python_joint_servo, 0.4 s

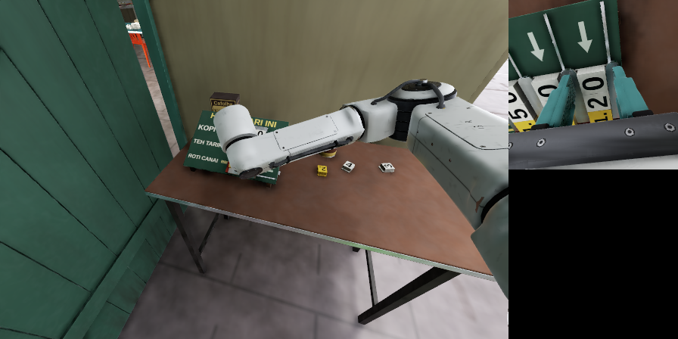R joints 68 84 -106 124 51 -97 33, 802 -204 70, 21 -45 -87, -37 78 -50, 48. Torso joints 303. Base. Head -49 43. Camera 497 133 477, 48 -55 -68, -75 -66 0
arm.servo_j([1.195, 1.462, -1.849, 2.164, 0.882, -1.689, 0.572])
arm.gripper.move(0.048)
torso.move(0.303)
base.move(0.000, 0.000, 0.000)
head.move(-0.850, 0.750)

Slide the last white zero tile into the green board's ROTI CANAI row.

arm.servo_j([1.183, 1.532, -1.774, 2.241, 0.990, -1.747, 0.620])
head.move(-0.848, 0.751)
